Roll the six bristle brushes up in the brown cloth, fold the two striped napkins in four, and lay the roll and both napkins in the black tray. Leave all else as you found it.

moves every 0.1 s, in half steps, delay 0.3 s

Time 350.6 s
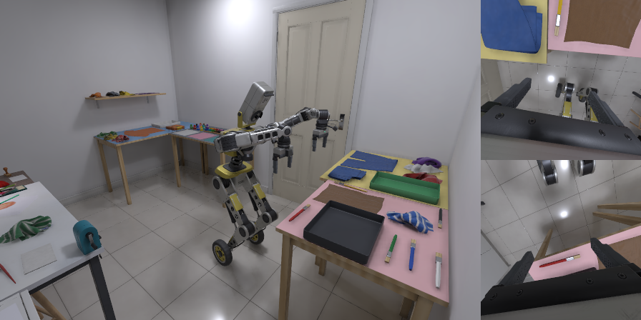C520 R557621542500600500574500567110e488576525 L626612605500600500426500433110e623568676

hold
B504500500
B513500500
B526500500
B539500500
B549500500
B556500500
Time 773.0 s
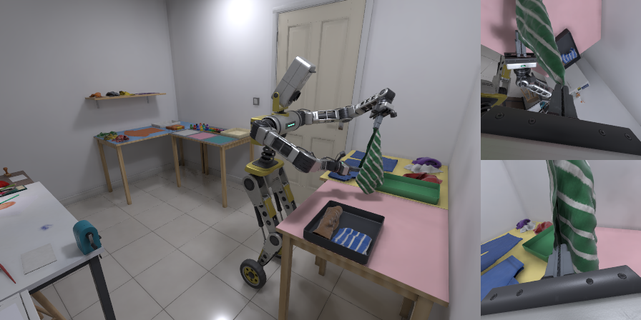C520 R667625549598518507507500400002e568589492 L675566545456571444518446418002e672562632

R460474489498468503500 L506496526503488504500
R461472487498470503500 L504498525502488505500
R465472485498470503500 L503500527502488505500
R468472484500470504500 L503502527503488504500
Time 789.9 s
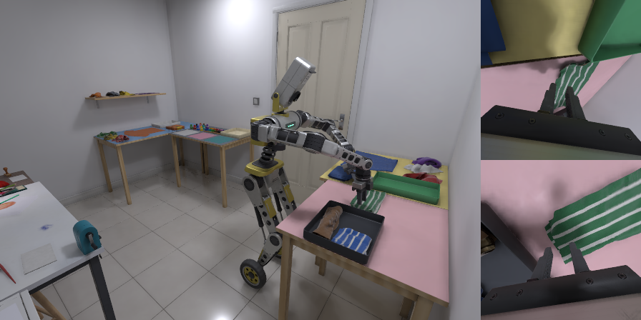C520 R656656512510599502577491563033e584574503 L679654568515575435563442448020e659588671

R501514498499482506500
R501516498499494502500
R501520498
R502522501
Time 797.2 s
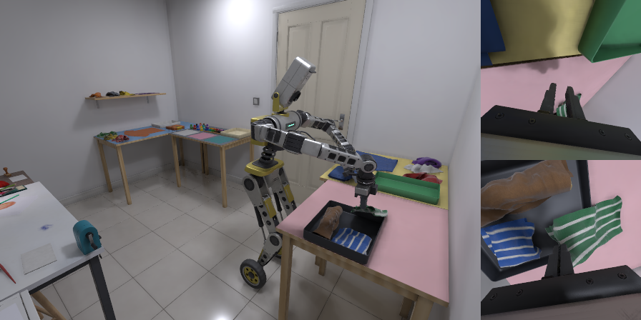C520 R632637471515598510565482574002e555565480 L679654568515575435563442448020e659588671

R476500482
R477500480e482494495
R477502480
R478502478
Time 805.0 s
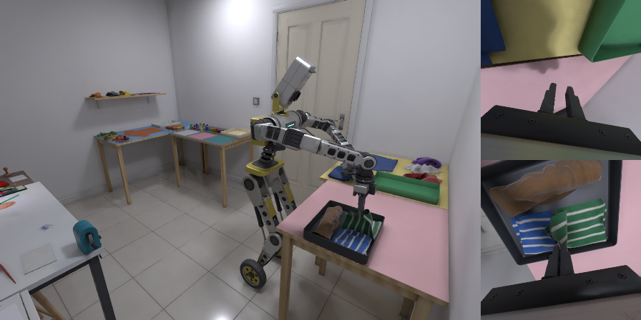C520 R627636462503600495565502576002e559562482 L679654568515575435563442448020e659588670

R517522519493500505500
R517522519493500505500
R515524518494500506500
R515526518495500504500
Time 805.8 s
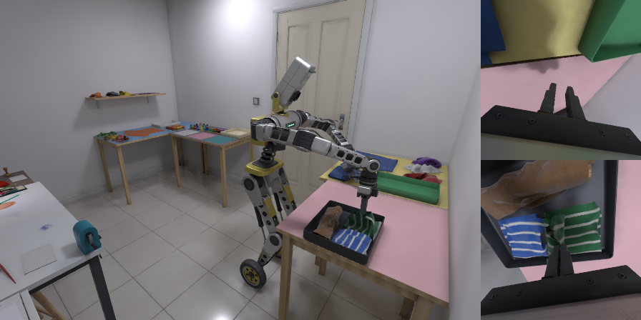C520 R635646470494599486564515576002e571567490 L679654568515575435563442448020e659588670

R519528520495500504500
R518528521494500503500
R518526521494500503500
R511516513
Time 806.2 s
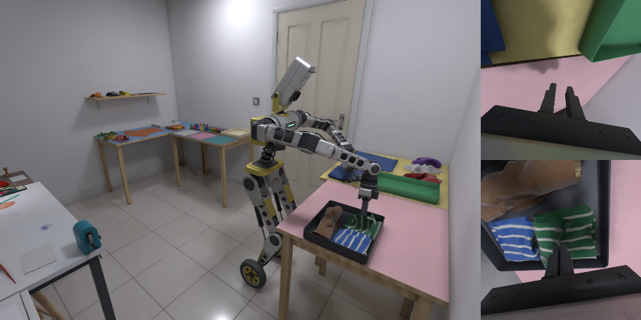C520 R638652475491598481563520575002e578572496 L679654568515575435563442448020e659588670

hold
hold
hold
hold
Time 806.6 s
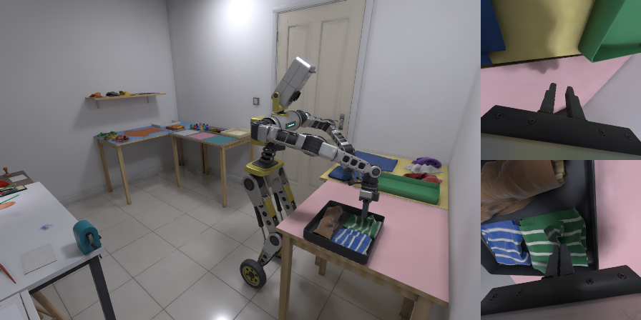C520 R641656478489597478563524574002e582575500 L679654568515575435563442448020e659588670

R503502502491502504500
R506506506482502508500
R506506510479502509500
R505504507477502508500
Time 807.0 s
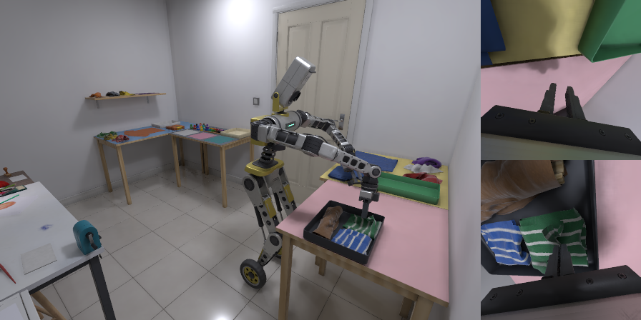C520 R641656478489597477563525574002e582575501 L679654568515575435563442448020e659588670

R503506506478502506500
R503508506480502507500
R506508506483502506500
R507506508485502506500e513528535
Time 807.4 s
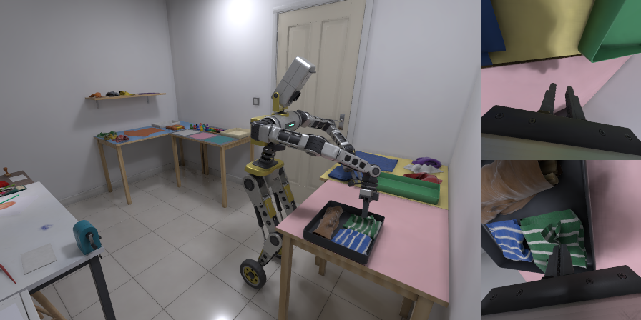C520 R643657480482591462562540567002e588578508 L679654568515575435563442448020e659588670

R507506508488502505500e509532533
R506506506489502503500e509526533
R504504505
R501500503497500501500
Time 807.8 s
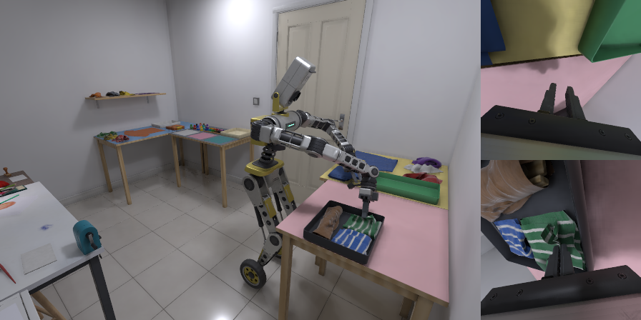C520 R644659482478585452561551561002e591584516 L679654568515575435563442448020e659588670

hold
hold
R497500496500500500510
R494500494500500500509
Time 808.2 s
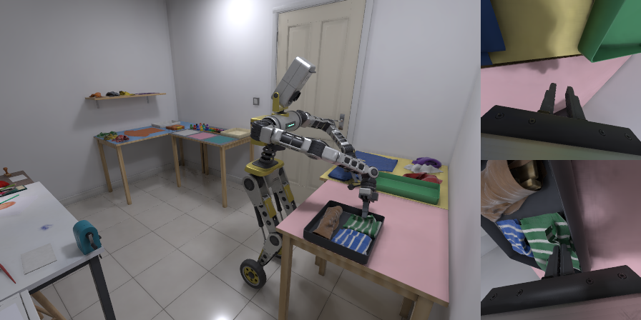C520 R645659482477583449561554558002e592586519 L679654568515575435563442448020e659588670

R494498494
R497496496500500500505
R499496497
R498496499
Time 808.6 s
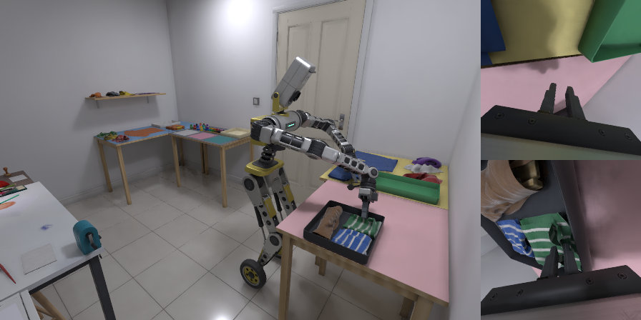C520 R644659482476583449561554558011e591585517 L679654568515575435563442448020e659588670

R499494502
R502490505
R504484509
R507480513
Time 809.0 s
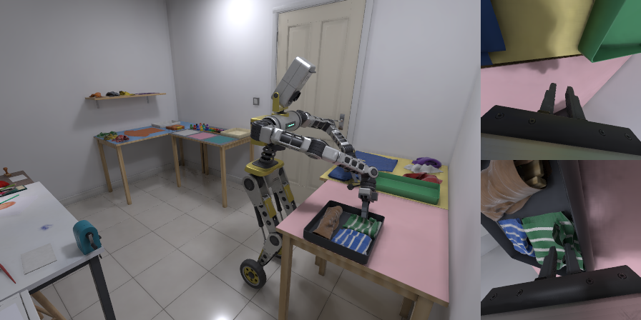C520 R643658481476583449561554558016e591583516 L679654568515575435563442448020e659588670

R507476516
R508476518
R506484510
R503496504
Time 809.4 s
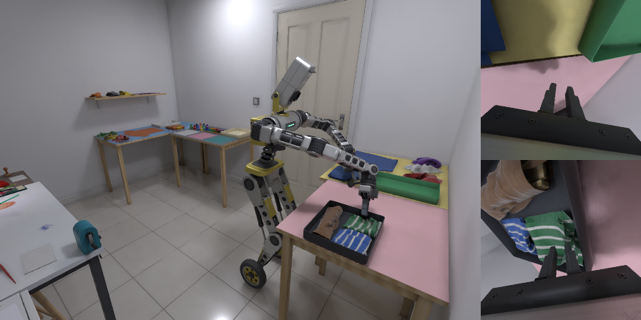C520 R645655483477583449561554558016e591580515 L679654568515575435563442448020e659588670

hold
hold
R496502491509498492508
R491502483519494483516
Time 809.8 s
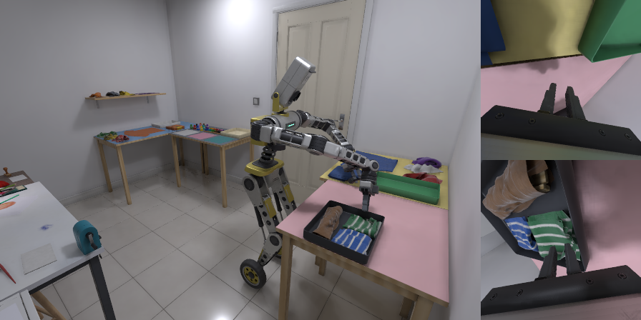C520 R646652485477583449561554558016e592579516 L679654568515575435563442448020e659588670

R489500478522494481500
R490502481522494481508
R492502482521494480500
R492500482521494480508
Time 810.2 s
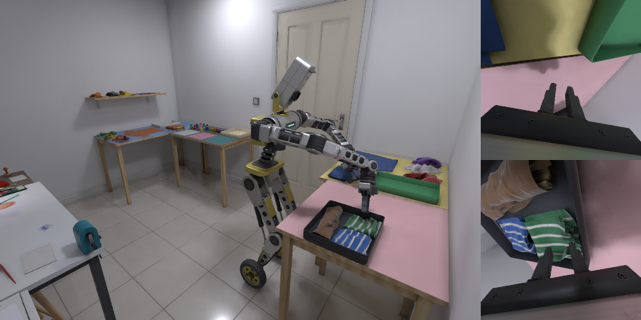C520 R644652482487590458564541566032e585574504 L679654568515575435563442448020e659588670

R490500481522494481500
R489502482522494481508
R491500483522496481500
R491500483521496482500
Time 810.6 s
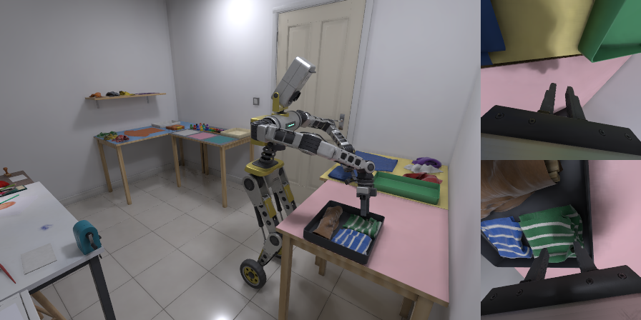C520 R642653478503596473565519574048e574572492 L679654568515575435563442448020e659588670

R494500490511496488500
hold
R502500501501500498500
R501500498
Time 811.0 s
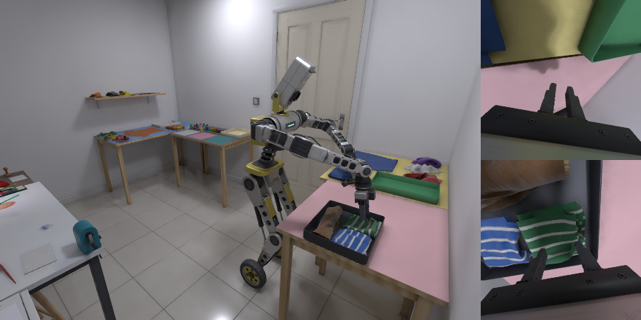C520 R640653475516598486564500577056e564572485 L679654568515575435563442448020e659588670

hold
R498502499499500502500
R497516498497500505500
R495532497495502509500
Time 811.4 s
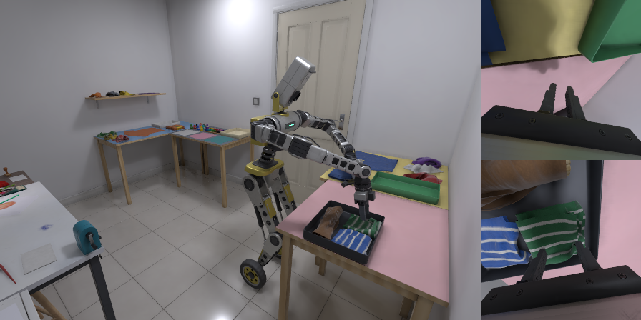C520 R640653475517598487564499577056e564573485 L679654568515575435563442448020e659588670

R497536498492502509500
R498530499492502509500
R497518498492502509500
R497510496492502509500
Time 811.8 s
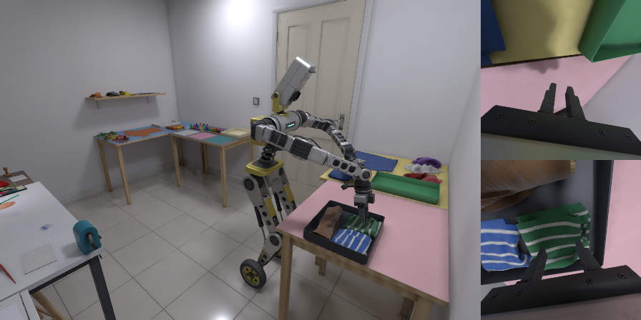C520 R640658475511598483564506576056e567575488 L679654568515575435563442448020e659588670

R506506494494502506500
R510502490
R510496490
R512492491503500499500
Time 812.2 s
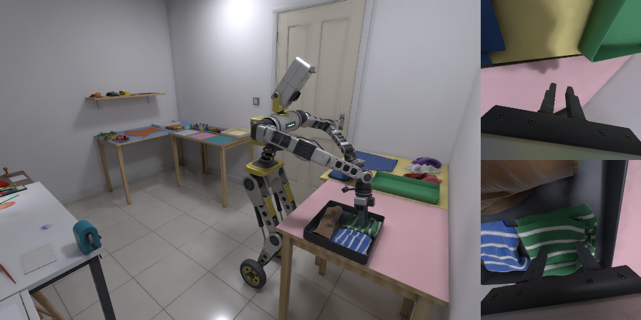C520 R640661474505597478565514575056e572577491 L679654568515575435563442448020e659588670

R511488492
R509488492502500497500
R512488491502498497500
R513492489505498496500
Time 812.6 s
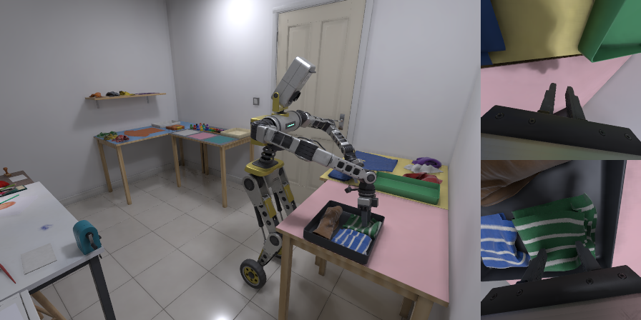C520 R642660472505598479565513575056e574578493 L679654568515575435563442448020e659588670

R513494489505498496500
R513496489505500496500
R513500489506500497500
R513504489509498496500
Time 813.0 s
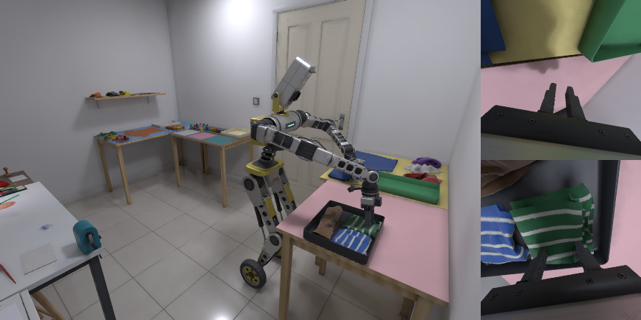C520 R645657469508598482564509576056e574578493 L679654568515575435563442448020e659588670

R513506489509498496500
R511508492507498495500
hold
hold
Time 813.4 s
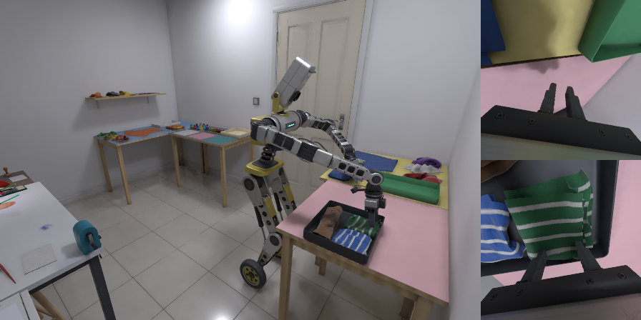C520 R648658467511599488564502577056e577582497 L679654568515575435563442448020e659588670

hold
hold
R500506500498500499500
R500510500497500496500
R498514499497500496500
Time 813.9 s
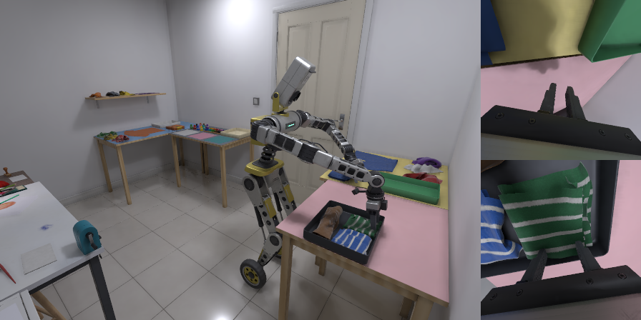C520 R648659467512599490564500577056e578583497 L679654568515575435563442448020e659588670

R500512500497500496500
R500512500496500495500
R500512500496500495500
R498512499496500495500
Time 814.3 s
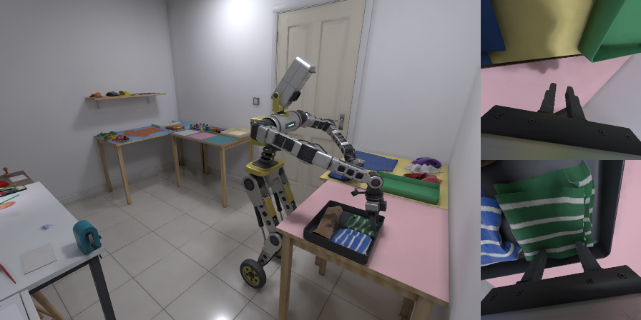C520 R648661466514598488564500577056e576583496 L679654568515575435563442448020e659588670

R498510499497500496500
R501506498499500497500
hold
hold
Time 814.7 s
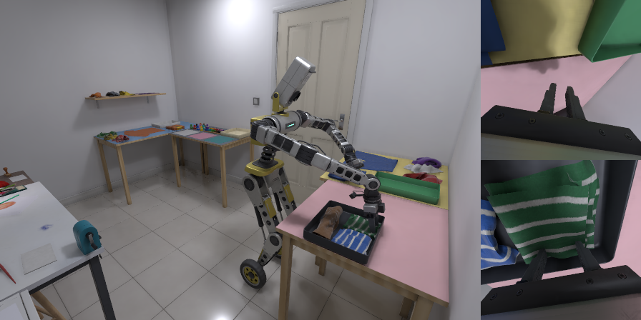C520 R648663466518597485563500577056e574584494 L679654568515575435563442448020e659588670

hold
R499488502
R497478501
R498474499
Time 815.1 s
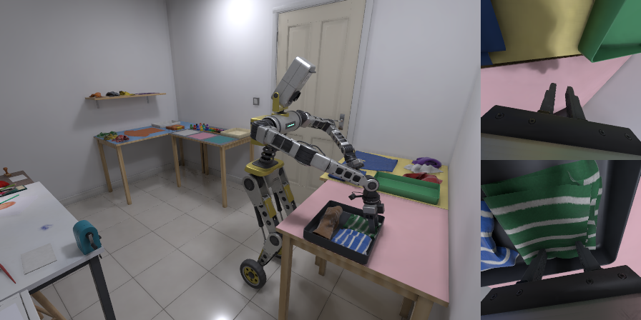C520 R648664466519597485564500577056e574584494 L679654568515575435563442448020e659588670

R497476501501500503500
R499478502
R497482501502500501493
R490484497503500502500
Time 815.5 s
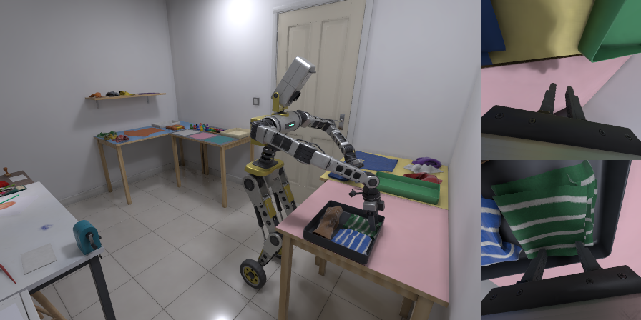C520 R648659466518597485564500577056e572580492 L679654568515575435563442448020e659588670

R482486495504500505488
R471490491504500505500
R460490485503500504493
R449490480503500504500
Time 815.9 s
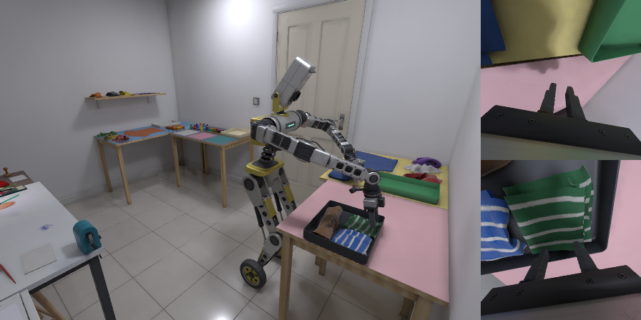C520 R646655466516598487564500577042e571578490 L679654568515575435563442448020e659588670

R442492477504500505493
R435496473504500505500
R437498474504500505500
R459498484
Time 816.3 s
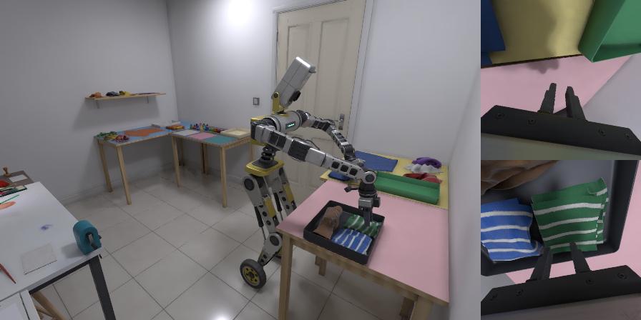C520 R635653462513599489564500577028e562575484 L679654568515575435563442448020e659588670

hold
hold
hold
R499510502503500504503
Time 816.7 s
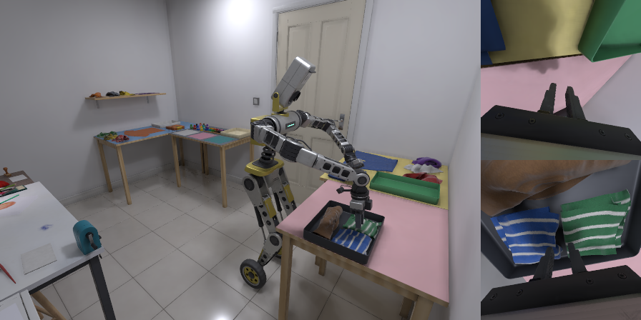C520 R626653458511599491564500577028e554574480 L679654568515575435563442448020e659588670

R498518503504500505504
R498520503504500505500
R498520503504500505500
R499520502
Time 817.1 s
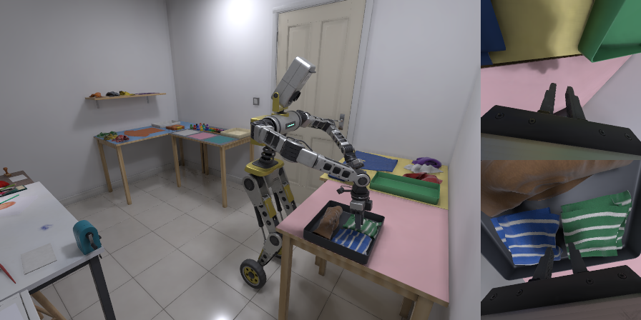C520 R626654459509599493564500577032e556575481 L679654568515575435563442448020e659588670

R500518500501500503500
R500518500
R500518500
R500516500
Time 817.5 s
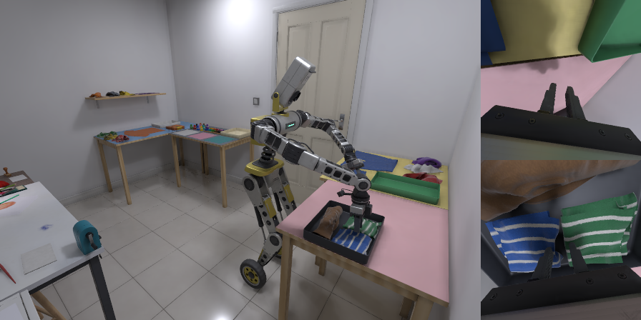C520 R626659459506600495563500577032e558578483 L679654568515575435563442448020e659588670

R502516501
R502516501502500501500
R500514500
R498510499
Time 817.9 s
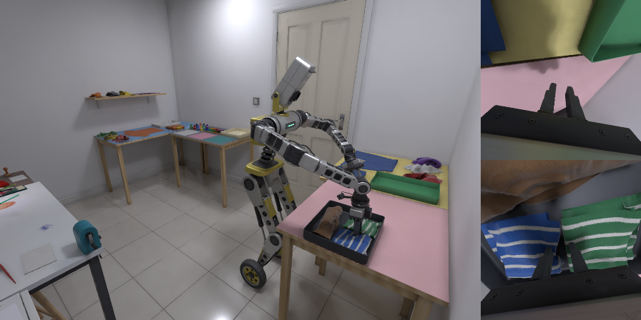C520 R626662459506600495564500577032e559580483 L679654568515575435563442448020e659588670

R498506499
hold
hold
R497498501
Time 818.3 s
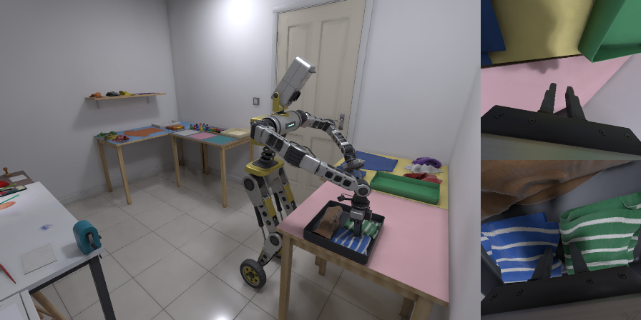C520 R626664459506600496564499577032e560582484 L679654568515575435563442448020e659588670

R497492501
R498486499498500499500
R500478500
R500474500498500499500
R499472502498500499510
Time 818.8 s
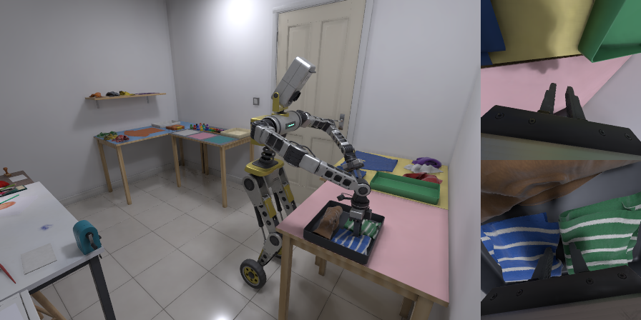C520 R626662459506600495564500577032e559580483 L679654568515575435563442448020e659588670

R497468501497500496500
R496462503495500493517e477466485
R493454508493500492500
R491448511493500492509
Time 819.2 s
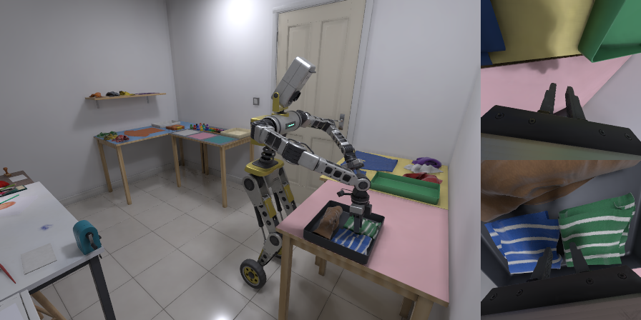C520 R625656459508600494564500577042e556576481 L679654568515575435563442448020e659588670

R489442512493500492500
R487442511495500493500
R491464508497500496500
R498488503
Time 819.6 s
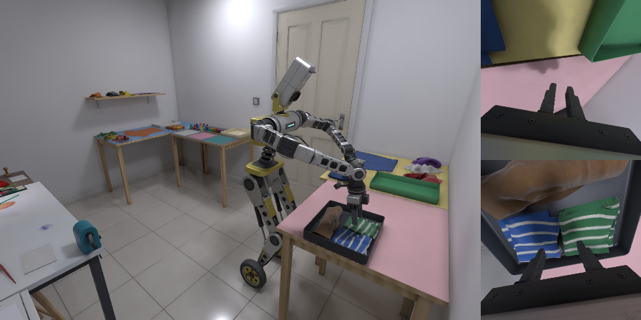C520 R624645462514598488564500577060e548568478 L679654568515575435563442448020e659588671

hold
hold
R479476509497502496510 L497480510503506499514
R458452518495506493520 L492460518505510496527
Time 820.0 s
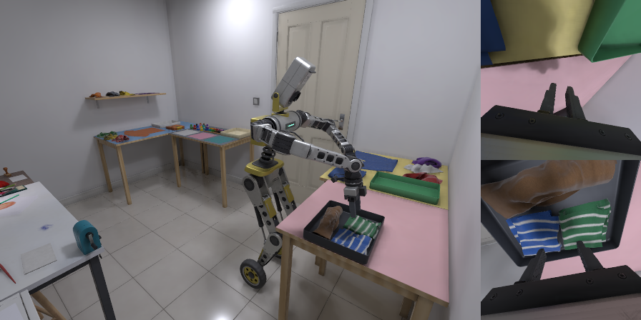C520 R622640463516598487564500577060e545565477 L679654568515575435563442448020e659588671

R449444522495506493500 L489450524504512493500
R451450523497506494510 L489452524506512494513
R451456523497506494500 L490456522506512494500
R448460523496506491505 L488456521506512494513
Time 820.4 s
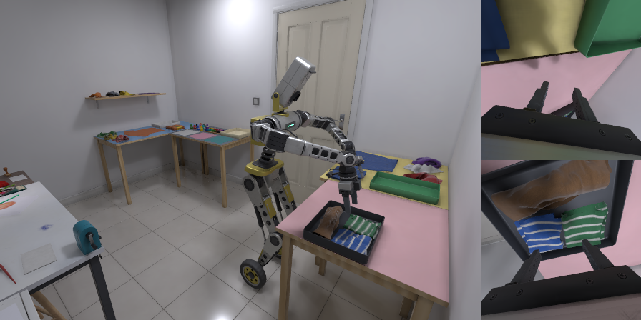C520 R615632466520597484566499575080e534560475 L678647572513576436558442443047e658583674

R446464522495504493500 L487456523505514491500
R446468522497504494505 L485458523506516490513
R448470523497504494500 L485460522506516490500
R445472524497504494505 L485460522508516491512
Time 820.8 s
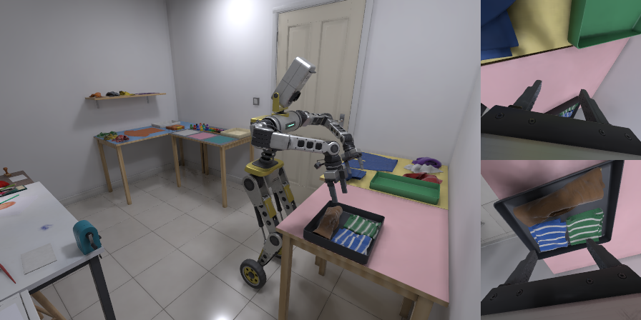C520 R604622471525595479569498572095e519558476 L675637577511578438549442435073e656577680

R445474524497504494500 L484462525508518491500
R444476526497504494505 L484462525506518490512
R442480525497504494500 L482462524506516490500
R446486522498504495500 L483466522506516490500
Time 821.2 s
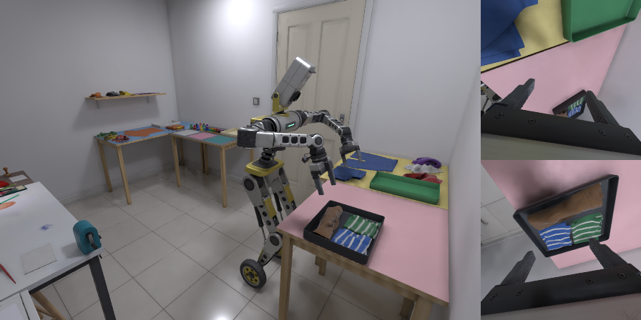C520 R591616476530592476571496570105e504559478 L672628582510580441535442427098e652572684

R467492514 L489480515504510493500
hold
R500502500500500500500
hold
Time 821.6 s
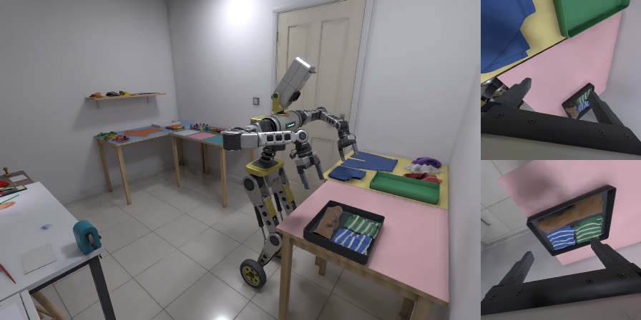C520 R581612481533591473573494568110e492563483 L668621587510582443522443421110e649568688

R500500500
hold
hold
hold
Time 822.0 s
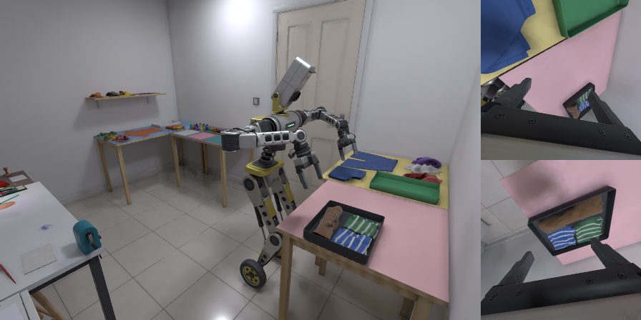C520 R581613481533591473573494568110e492563483 L668621587510582443523443421110e649568688

hold
hold
hold
hold
